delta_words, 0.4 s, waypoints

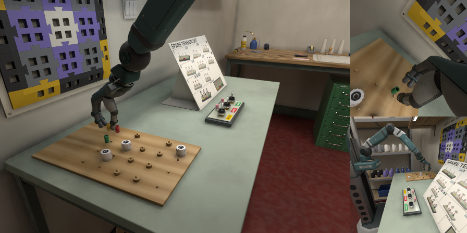R -201 301 596, 1 100 0, -87 1 50, 24, tips 15 28 124, 23 66 125, 6 66 125. Base. Camera 375, 0 42 91, 100 0 0

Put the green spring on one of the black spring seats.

R left 3 down 12 near 3 tipaway 0 open 1t500500500i500500500m500501500 B500500500
